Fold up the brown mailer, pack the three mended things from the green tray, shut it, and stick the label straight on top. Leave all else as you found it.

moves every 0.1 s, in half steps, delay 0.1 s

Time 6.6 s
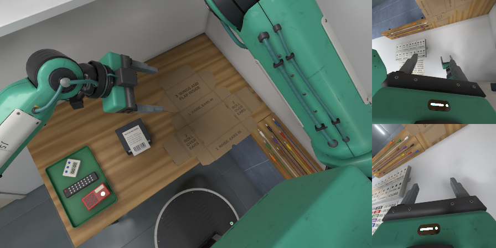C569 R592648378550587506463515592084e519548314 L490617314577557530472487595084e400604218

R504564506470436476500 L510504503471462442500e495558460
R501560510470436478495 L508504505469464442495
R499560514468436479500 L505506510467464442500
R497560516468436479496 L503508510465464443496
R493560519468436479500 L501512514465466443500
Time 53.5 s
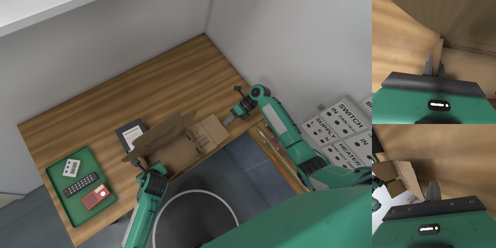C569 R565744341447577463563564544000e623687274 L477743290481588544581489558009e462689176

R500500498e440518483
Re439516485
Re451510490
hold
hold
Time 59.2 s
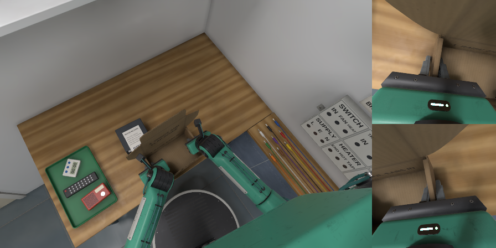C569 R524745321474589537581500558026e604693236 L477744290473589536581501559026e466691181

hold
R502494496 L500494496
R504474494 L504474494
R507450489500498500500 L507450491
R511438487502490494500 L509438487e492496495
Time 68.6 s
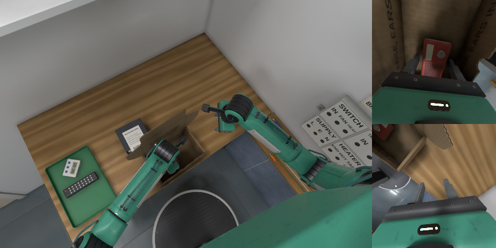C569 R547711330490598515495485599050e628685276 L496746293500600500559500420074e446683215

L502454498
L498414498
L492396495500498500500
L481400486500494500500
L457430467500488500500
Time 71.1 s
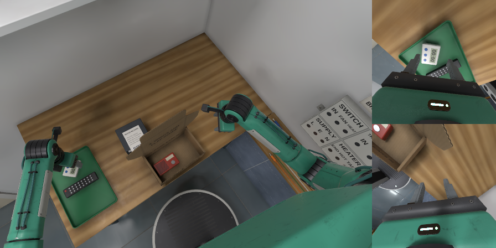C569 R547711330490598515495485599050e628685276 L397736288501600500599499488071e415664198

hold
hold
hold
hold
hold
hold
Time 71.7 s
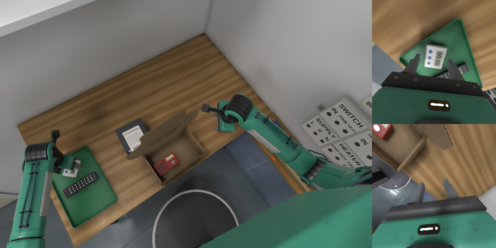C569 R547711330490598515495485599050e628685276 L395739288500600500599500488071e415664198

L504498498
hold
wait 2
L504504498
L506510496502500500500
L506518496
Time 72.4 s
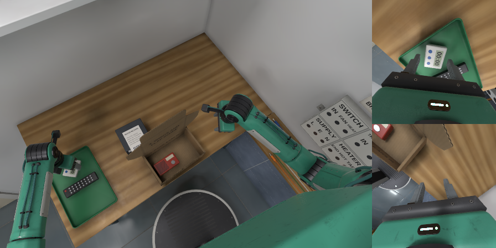C569 R547711330490598515495485599050e628685276 L396740287500600500599500488071e416665198

L502520498
L502516500
L502508500
L502502498
hold
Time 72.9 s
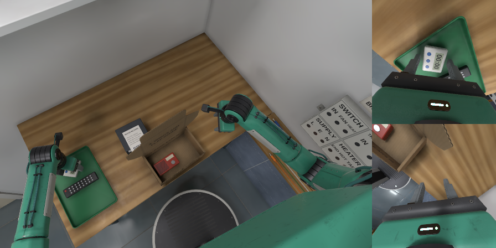C569 R547711330490598515495485599050e628685276 L396744287500600500599500488071e417666198

L502498498500500500460
L502498500500500500460
L502498500500500500460
L502498500500500500490
L502490498500500500490
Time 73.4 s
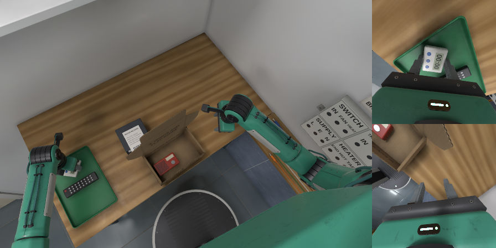C569 R547711330490598515495485599050e628685276 L396744287500600500599500488055e417666199

L502452498500500500490
L502412498
L516396495
L535404489500502500500
L565432481500508500500
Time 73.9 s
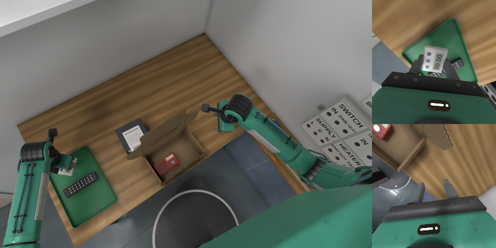C569 R547711330490598515495485599050e628685276 L398726286500600500599500488055e412661193

L588460477500516500500
L602484472498520500500
L606496471498520498500
L606500469500518498500
L606500469500518498500
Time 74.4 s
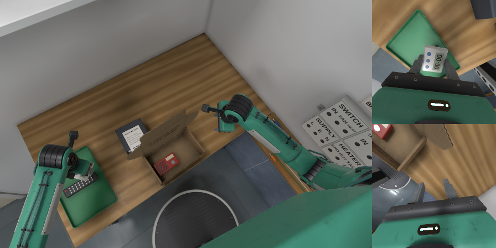C569 R547711330490598515495485599050e628685276 L423719280500600500596500473055e414663186

L606500469500520500500
L606502471500520500500
L604500475500520498500e530528502
L607500481500520498500
L606500495500520500500
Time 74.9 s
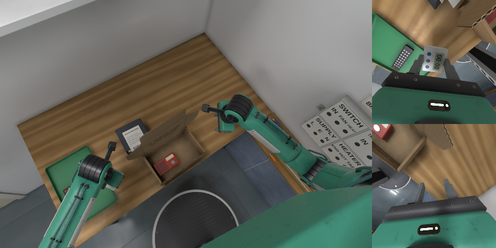C569 R547711330490598515495485599050e628685276 L451720273500600500590500456055e421669185

L605500512500518500500
L599500534500518500500
L594500549500520500500
L591500557500520500500
L589500559500520498500
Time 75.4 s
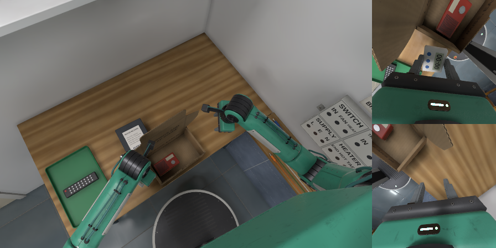C569 R547711330490598515495485599050e628685276 L478721280500600500580500440055e434679203

L587500561502520498500
L587500561502520500500
L587500561500520500500
L587500561500518500500
L587500561502518500500
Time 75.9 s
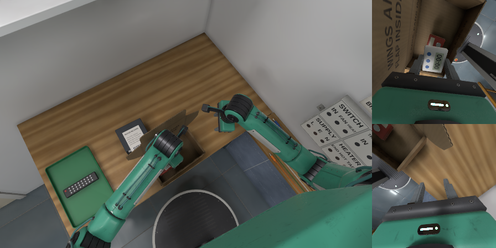C569 R547711330490598515495485599050e628685276 L502721298500600499568500426055e450681226

L581498556502518500500
L551498532
L517498509502504498500
hold
hold
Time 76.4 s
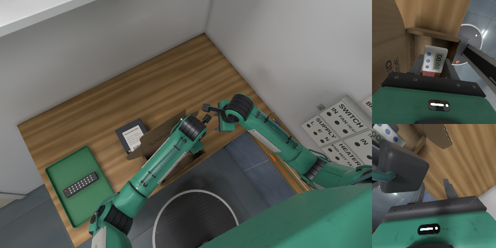C569 R548711330490598515495485599050e628685276 L516722307500600500560500420055e458681235

hold
hold
L500540498
L500582496
L498600494
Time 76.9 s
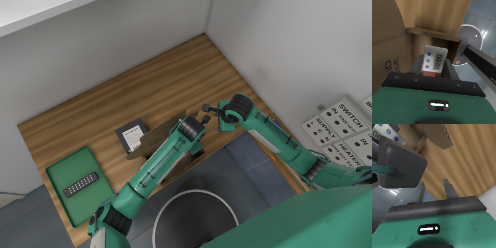C569 R547711330490598515495485599050e628685276 L515728307500600500560500420055e459682233

L498592496
L498564496500500500500
L500534498500500500517
L500512498
hold
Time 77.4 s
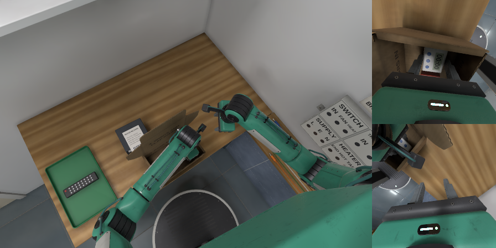C569 R547711330490598515495485599050e628685276 L515746307500600500560500420072e461683231

hold
L500490498
L500454498
L498414498
L492398495
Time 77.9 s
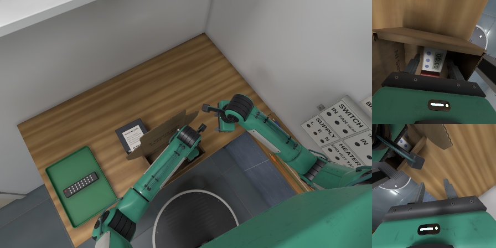C569 R547711330490598515495485599050e628685276 L515739307500600500560500420072e459682232

L483402487
L459428469
L434458451
L419484438
L412498435
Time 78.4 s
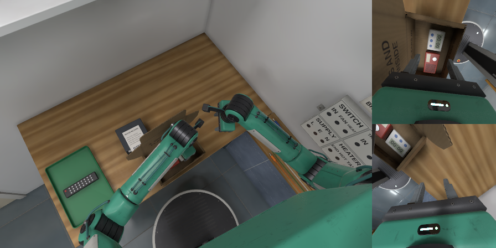C569 R547711330490598515495485599050e628685276 L505720300500600500560500420072e446680225

L414504435
L417504437500502500495
L417502437
L417502437498500502496
L417502439
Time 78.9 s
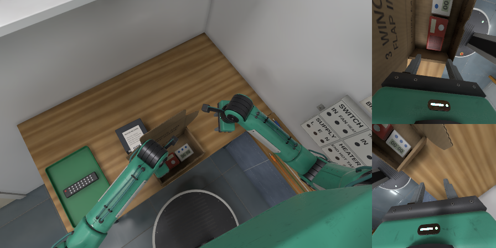C569 R547711330490598515495485599050e628685276 L482721283500600500559500419063e428675204

L415504441500502500496
L410504449
L406506459500500500496
L402508480
L399512494498500500497
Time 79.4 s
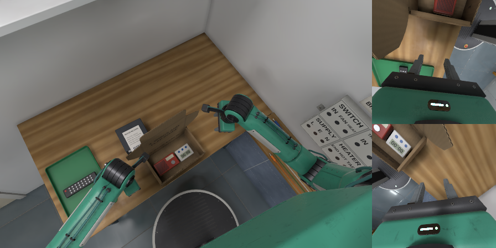C569 R547711330490598515495485599050e628685276 L457723270500600500559500419055e413662186

L398512502
L398512506
L398512506
L400512504500502502500
L400516504
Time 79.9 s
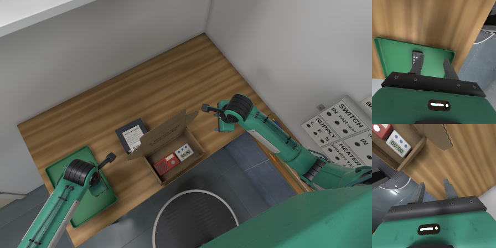C569 R547711330490598515495485599050e628685276 L429726271500600499558499419052e406653182

L406524504
L425548494
L449566486
L475548488
hold
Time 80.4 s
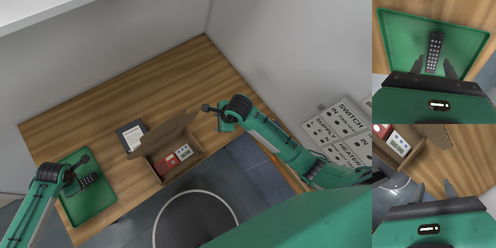C569 R547711330490598515495485599050e628685276 L408738270500600499558499418052e406652182

hold
hold
hold
hold
L502506500502500500503
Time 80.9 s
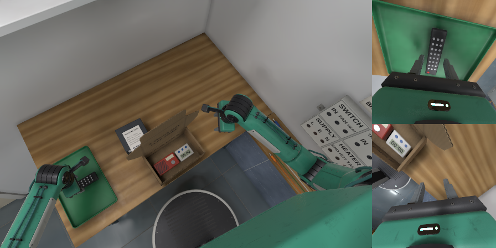C569 R547711330490598515495485599050e628685276 L408739270500600499558500418052e406652182

L504514502
L504518502502502500500
L502518500
L502514498
L502508500
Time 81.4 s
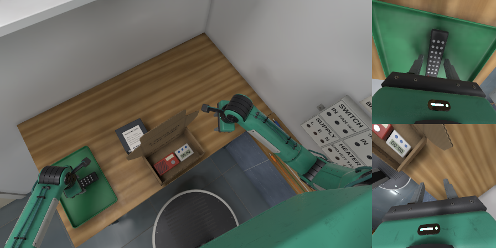C569 R547711330490598515495485599050e628685276 L408744270500600500557500418055e407654183

L502504500
hold
hold
L502496498500500500460
L502496498500500500460
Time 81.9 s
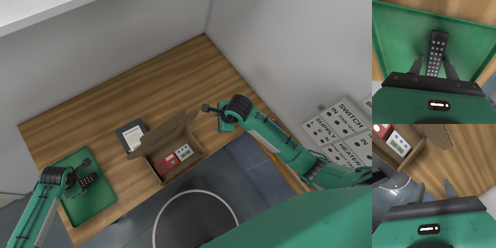C569 R547711330490598515495485599050e628685276 L408744270500600501557500418051e407655183

L500498500500500500460
L500498500500500500490
L502490500500500500490
L502452500500500500490
L504410500
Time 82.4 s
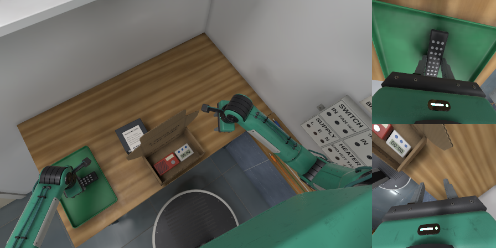C569 R547711330490598515495485599050e628685276 L408740270500600500557500418037e406653182

L520394498
L542404497
L570432496500498500500
L596462496
L610486497
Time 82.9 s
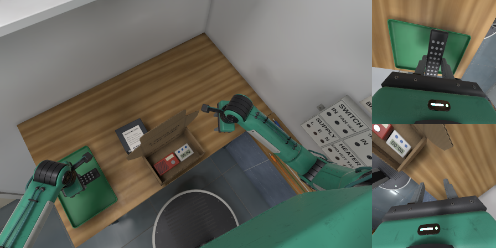C569 R547711330490598515495485599050e628685276 L422720270500600501558501418037e403648180

L612498497
L614502495
L614502497
L613500503500498500500
L609500511
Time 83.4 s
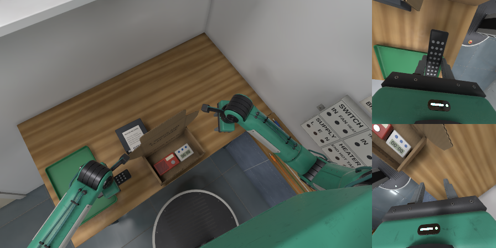C569 R547711330490598515495485599050e628685276 L452720270500600501558501419037e411660186

L608500523
L603502536
L600502548
L595500555
L593500559
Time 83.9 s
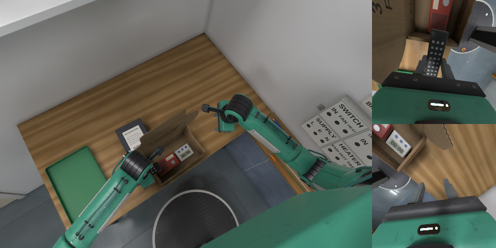C569 R547711330490598515495485599050e628685276 L479721280500600500559500419037e427674204

L593502559500498500500
L593500559
L587500555
L553498534
L517498511
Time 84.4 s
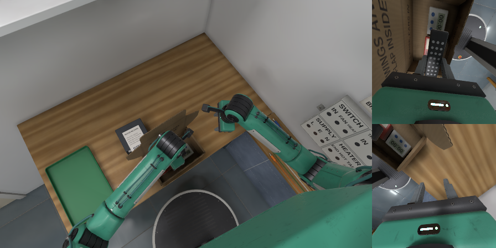C569 R548711330490598515495485599050e628685276 L502722295499600500559500419037e445680222

hold
hold
hold
hold
hold
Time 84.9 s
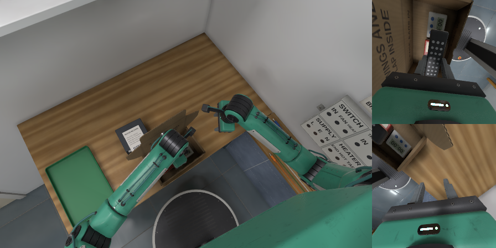C569 R547711330490598515495485599050e628685276 L501722295500600500559500420037e445680222

L498498496
L498498496
hold
hold
hold
L502530498
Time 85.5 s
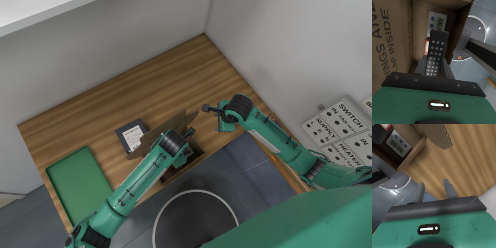C569 R547711330490598515495485599050e628685276 L501722295500600500559500420037e444680222

L502562498
L502574498
L502568498
L502550498
L502528498502500500517
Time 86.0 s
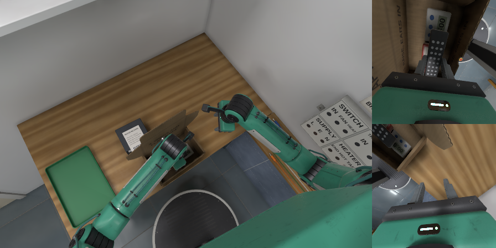C569 R547711330490598515495485599050e628685276 L501738295500600500559500420037e447682220

L500512498
hold
hold
L502490498
L502458498
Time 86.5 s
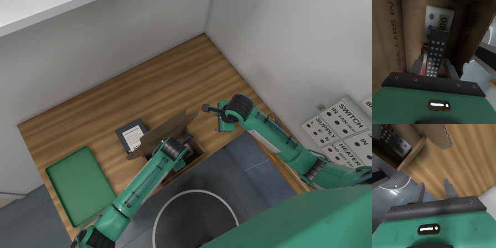C569 R547711330490598515495485599050e628685276 L501741295500600501559501420054e447682219

L500424498
L494410496
R498496498500498500500 L485412491
R491484509496484498500 L468424479505500492500
R482472522492470497500 L449436468511500485500
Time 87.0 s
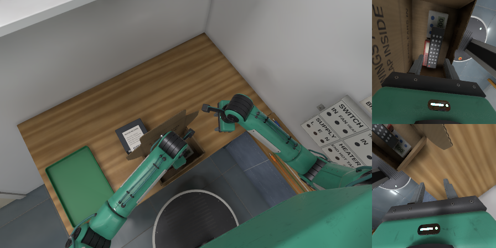C569 R547711330490599514493485599050e627684278 L500721294501600501559501419054e441680219

R478466526490464497500 L434452459516500477500e431482411
R476464526490462497500 L428464454520500472500e427474386
R476464526490462499500e484468576 L426468450522498470500
R476464524490462501500e497452589 L426468450521500468497
R474466520490464501500e501444590 L426470454522500470500
